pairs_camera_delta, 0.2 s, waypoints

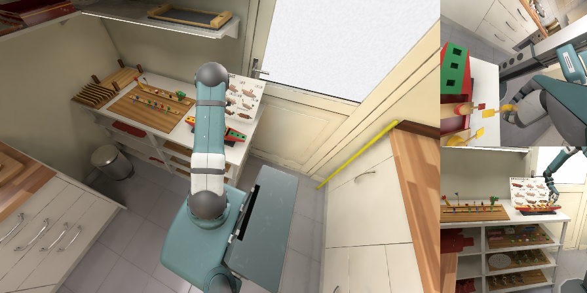R -17 -69 923, -29 52 81, 34 84 -42, 6, tips 15 32 124, 15 61 125, 6 45 64. Base. Head -65 55. Camera 1671, 0 -57 -82

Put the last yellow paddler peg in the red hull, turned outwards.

position x=+2 y=-8 z=+6 grip=-6 thumb thumb_x=+0 thumb_y=+7 thumb_z=-2 index index_x=+1 index_y=-7 index_z=-2 middle middle_x=+0 middle_y=+0 middle_z=+0 | base forward=-1 left=+0 turn_left=+0.0
